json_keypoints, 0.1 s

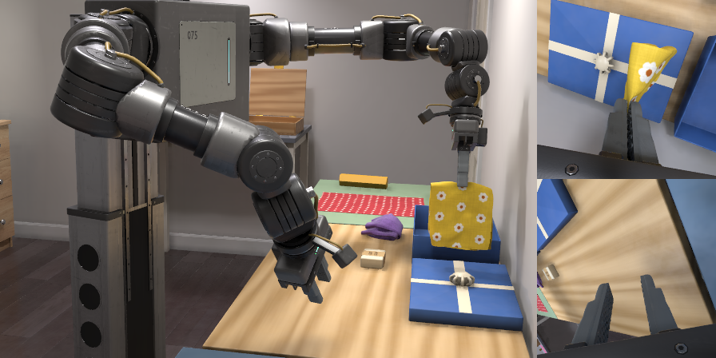R 513 -276 119, 0 64 -77, 0 -77 -64, 30. L 620 215 214, 9 -30 -95, -26 92 -31, 2. Base. Camera 957 -1305 523, -45 87 -20, 89 47 1
{"right": {"points": [513.2, -352.5, 211.5, 513.4, -256.3, 135.5, 513.4, -294.9, 103.3]}, "left": {"points": [609.1, 250.2, 327.7, 616.7, 225.0, 210.1, 622.5, 204.6, 217.0]}, "base": [0.0, 0.0, 0.000]}

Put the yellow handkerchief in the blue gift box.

{"right": {"points": [513.3, -352.5, 211.4, 513.4, -256.3, 135.5, 513.5, -294.8, 103.3]}, "left": {"points": [608.8, 250.5, 327.6, 616.5, 225.0, 210.1, 622.1, 204.8, 216.9]}}
